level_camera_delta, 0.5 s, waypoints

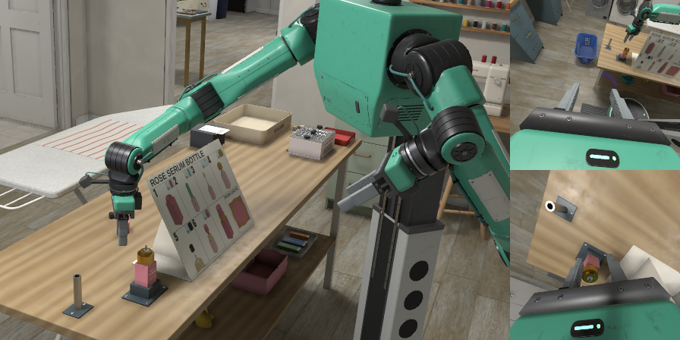R -280 762 1443, -3 100 0, -27 -1 96, 46. L 197 432 1014, -69 68 25, 33 0 94, 60. Camera 923, 3 36 93, 100 -7 0

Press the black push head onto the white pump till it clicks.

R420521577500521509500 L500500500500500500500
